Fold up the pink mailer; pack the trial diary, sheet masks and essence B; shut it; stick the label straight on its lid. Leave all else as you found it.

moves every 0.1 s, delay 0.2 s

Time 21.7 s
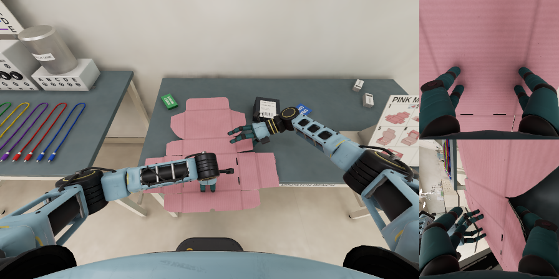C555 R529645351415553493551584520088t519448631i519552631m481553631r481448631e591586287 L500659319501596528501528404097t519557631i519444631m481445631r481556632e426599284 E500555

R499501494515497502500m500499500e514501490 L499506503488500500500t500498501i500503500m500502500r500497500
R501499493516497502500 L499507503487500500500t500500501i500499500m500499500r500501500
R501499493516497502500 L499507503487500500500
R501498494516496502500i500496501 L498507503486500500500
R501499494516496501500i500494501m500497501 L498508503486500500500t500500499r500501500
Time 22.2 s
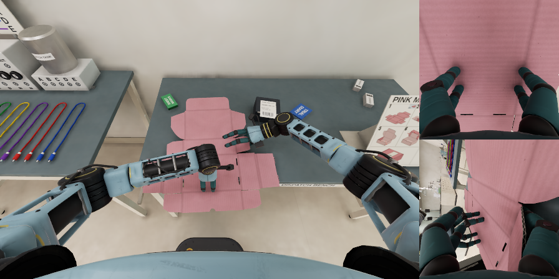C555 R526646350414552499548580536092t519448631i519556631m481553631r481448631e595587283 L500659320501599515501514401097t519557632i519443631m481444631r481556631e429598286 E500555

R502504493517493500500i500492501m500495501 L499511502488500500500e510497506
R503510491518490499500i500491501 L499513501
R502513490520489498500i500489501m500492502 L499513500
R501513490522490497500i500488501m500492501
R500511490523492496500i500487501
